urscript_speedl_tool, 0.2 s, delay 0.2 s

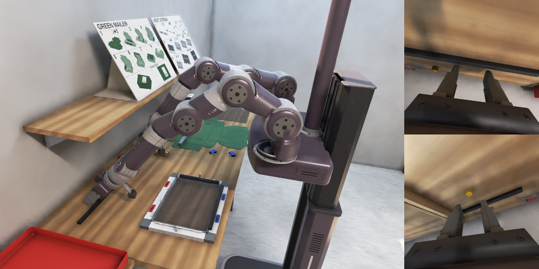R -246 626 1062, -40 86 30, -60 -1 -80, 37. L -371 656 796, -66 73 20, -29 0 -96, 50. Base. Camera 681, 2 44 90, 100 -4 0

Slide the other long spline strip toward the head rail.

speedl(in_tool([0.000, 0.000, 0.000, 0.00, 0.00, 0.00]), a=5) # right
rq_move(155) # right
speedl(in_tool([0.067, -0.001, -0.059, 0.00, 0.00, 0.00]), a=5) # left
rq_move(119) # left
set_base([0.000, 0.000, 0.00])
